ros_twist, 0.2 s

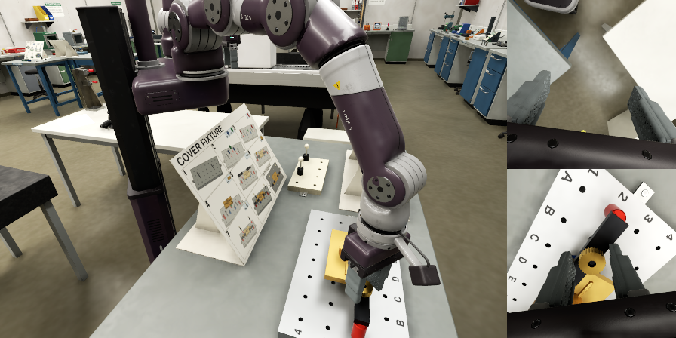R 221 -661 92, -1 1 -100, -99 -11 1, 42. L 277 330 334, -1 0 -100, -1 100 0, 94. Base. Camera -58 -899 521, 28 82 -49, 94 -34 -4

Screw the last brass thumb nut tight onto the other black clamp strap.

right_twist: {linear: {x: 0.000, y: 0.000, z: 0.000}, angular: {x: -0.01, y: -0.04, z: 0.03}}
right_gripper: {position: 0.002}
left_twist: {linear: {x: 0.000, y: 0.000, z: 0.000}, angular: {x: 0.00, y: 0.00, z: 0.00}}
left_gripper: {position: 0.094}
cmd_vel: {linear: {x: 0.000, y: 0.000}, angular: {z: 0.00}}
